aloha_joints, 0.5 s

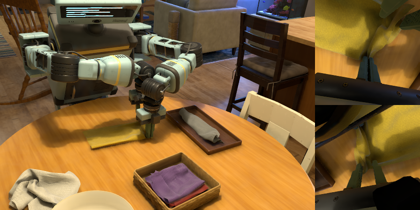R joints 134 -2 -100 92 100 -79 103, 431 91 48, 0 0 -100, -20 -98 0, 27. L joints 129 21 -102 91 98 -80 -110, 529 73 18, -5 -1 -100, -3 100 0, 3. Torso joints 293. Base. Camera 1450 -469 717, -75 47 -47, 51 86 5
[2.259, 0.371, -1.788, 1.589, 1.706, -1.400, -1.919, 0.03, 2.339, -0.032, -1.753, 1.600, 1.739, -1.381, 1.800, 0.24, 0.293, 0.000, 0.000, 0.000]

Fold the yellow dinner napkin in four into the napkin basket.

[2.258, 0.371, -1.788, 1.589, 1.706, -1.399, -1.919, 0.03, 2.342, 0.001, -1.754, 1.646, 1.732, -1.378, 1.812, 0.09, 0.293, 0.000, 0.000, 0.000]
